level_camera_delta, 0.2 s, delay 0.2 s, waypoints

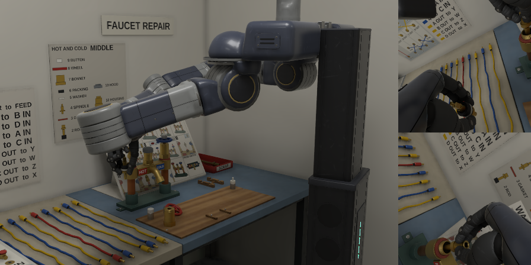R -227 361 1484, 5 98 21, -95 -1 32, 4, tips 14 35 124, 23 51 123, 6 58 125, -10 43 56, -22 41 51. L -211 372 1283, 0 100 0, 92 0 -40, 11, tips 16 -31 124, 24 -58 125, 6 -57 125, -10 -43 55, -22 -41 51. Base. Camera 1380, 0 20 98, 100 0 0

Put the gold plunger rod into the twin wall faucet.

R501525500500500500496t499510497i500499500m499491496r500499500l500500500 L500500500500500500489t502483495i497511496m500505498r500500500l500500500 B500500500
